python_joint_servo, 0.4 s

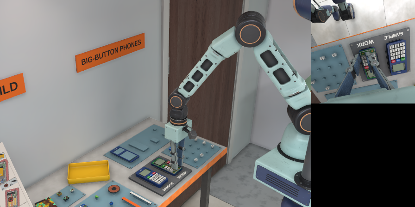R joints -45 32 -11 116 11 33 17, 383 253 37, 0 0 -100, -17 99 0, 22. Torso joints 352. Base. Camera -467 1121 898, 67 -59 -44, -66 -75 0
arm.servo_j([-0.785, 0.556, -0.196, 2.020, 0.188, 0.585, 0.290])
arm.gripper.move(0.022)
torso.move(0.352)
base.move(0.000, 0.000, 0.000)

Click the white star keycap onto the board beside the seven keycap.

arm.servo_j([-0.771, 0.505, -0.207, 2.031, 0.172, 0.625, 0.277])
